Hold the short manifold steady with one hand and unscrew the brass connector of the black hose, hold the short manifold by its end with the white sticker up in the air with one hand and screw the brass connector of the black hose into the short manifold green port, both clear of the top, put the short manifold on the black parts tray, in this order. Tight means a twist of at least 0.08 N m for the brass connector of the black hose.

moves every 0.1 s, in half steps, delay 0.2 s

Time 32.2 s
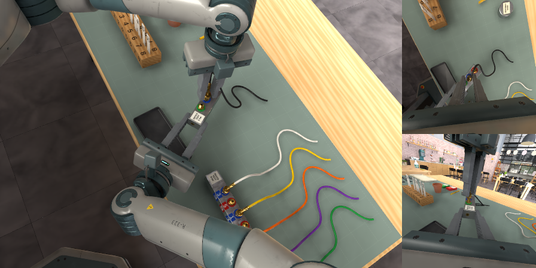C566 R519664330545527585588500453034e547599234 L524656342500600500600500500021e440598353

L501498497500654500500
L499498498500654500500
L498496496500654500500
L498496496500654500500e504500500
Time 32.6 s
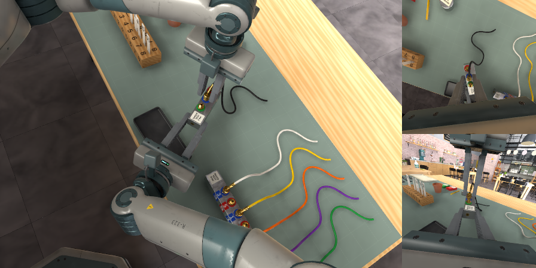C566 R519664330545527585588500453034e547599234 L524656342500600499566500425021e440598353

L498496496502646499500
L501498497502608499500
L501498497500556500489
L501498497500480500500
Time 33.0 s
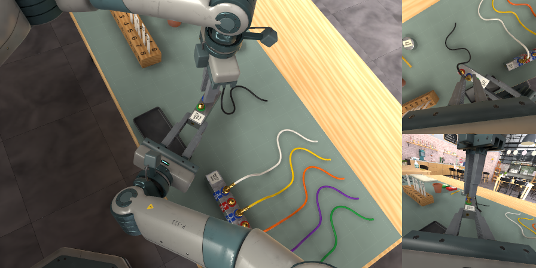C566 R519664330545527585588500453034e547599234 L524656342500600500504500400021e440598353

L498498496500416500500e504500500
L498496496500374500500
L498496496500354500500
L498496496500348500494e504500500
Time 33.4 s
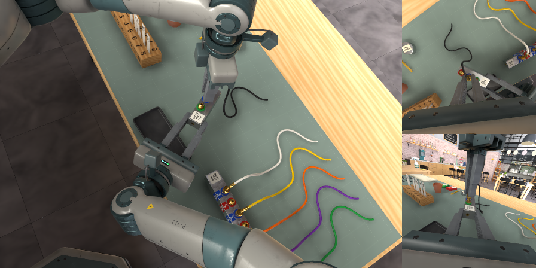C566 R519664330545527585588500453034e547599234 L524656342500600500540500408015e440598353

L499498498500346500500
L499498498500346500500
L501498497500346500500e504502500
L501496497500346500500
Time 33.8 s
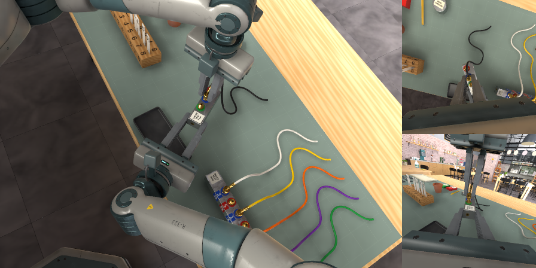C566 R519664330545527585588500453034e547599234 L524656342500600500591500459015e440598353

L498496496502346499500
L498496496502370499500
L498498496502414499500e503500501
L498498496500482500510
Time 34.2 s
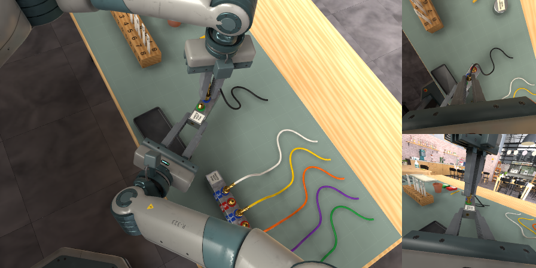C566 R519664330545527585588500453034e547599234 L524656342500600500592500540015e440598353

L499498498500554500506
L501498497500608500500
L501496497500638500500e504500500
L500498496500650500500
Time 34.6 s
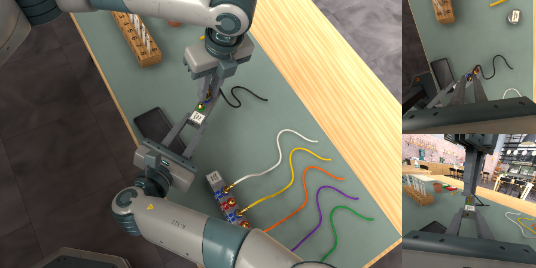C566 R519664330545527585588500453034e547599234 L524656342500600500598500521021e440598353

L498496496500654500500
L498498496500654500500e504500500
L499496498500654500500
L499498498500654500500
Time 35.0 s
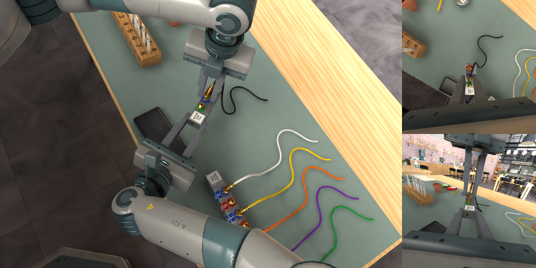C566 R519664330545527585588500453034e547599234 L524656342500600500581500441021e440598353

L501496497500654500500
L500498496500646500500e504500500
L500498496500608500500
L498498496
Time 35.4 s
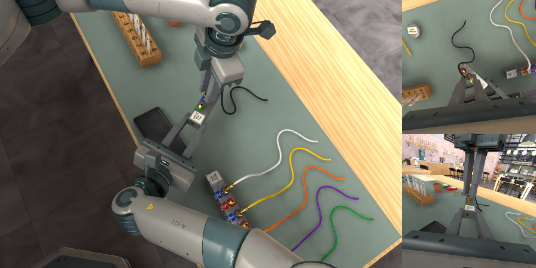C566 R519664330545527585588500453034e547599234 L524656342500600499511499401021e440598353

hold
hold
hold
hold
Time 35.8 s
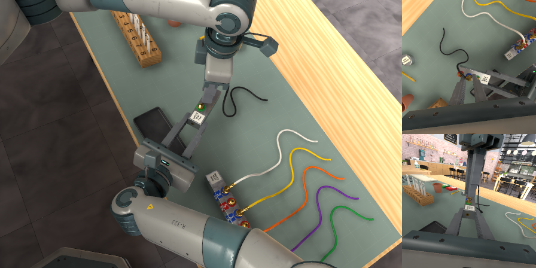C566 R519664330545527585588500453034e547599234 L524656342500600499493499400021e440598353

L501496497502454499489
L501496497502406499500
L501496497500368500500e504502500
L500496496500352500500
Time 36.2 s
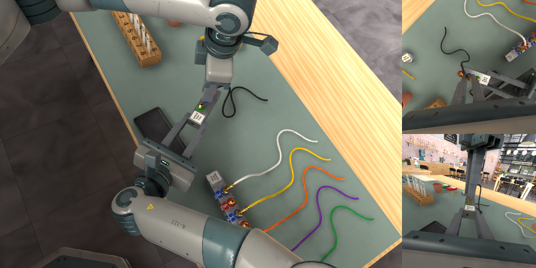C566 R519664330545527585588500453034e547599234 L524656342500600500522500402015e440598353

L498496496500348500494
Re500506500 L498496496500346500500e504500498
L499496498500346500500
L499496498500346500500
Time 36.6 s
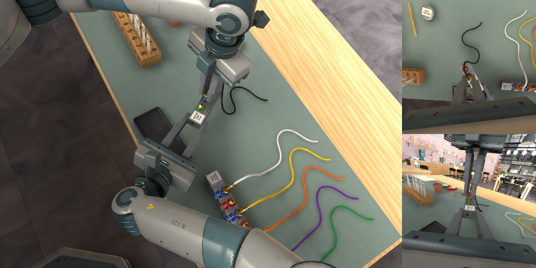C566 R519664330545527585588500453034e547599234 L524656342500600500581500441015e440598353

L501496497502346499500e505502497
L501498497502346499500
L501498497502370499500
L499496498501414497500
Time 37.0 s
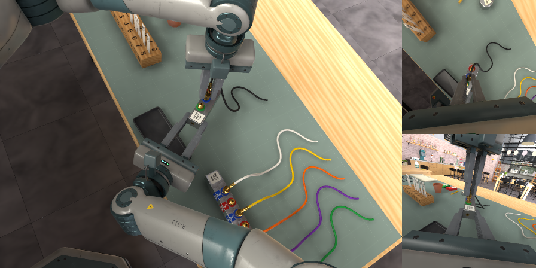C566 R519664330545527585588500453034e548600234 L524656342499600500597501522015e441598353

L499496498499482498510e501500502
L498496496500554500506
L498498496500610500500
L500498496500638500500e504500500
